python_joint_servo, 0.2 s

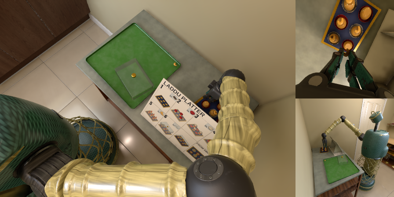R joints 142 37 5 94 138 52 101, 755 -500 112, 1 0 -100, -100 4 -1, 16. Torso joints 598. Base. Camera 327 -379 930, 25 15 -96, 63 -78 4
arm.servo_j([2.483, 0.639, 0.086, 1.638, 2.415, 0.901, 1.757])
arm.gripper.move(0.016)
torso.move(0.598)
base.move(0.000, 0.000, 0.000)

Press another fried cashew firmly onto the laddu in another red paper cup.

arm.servo_j([2.495, 0.645, 0.039, 1.623, 2.443, 0.894, 1.854])
arm.gripper.move(0.010)
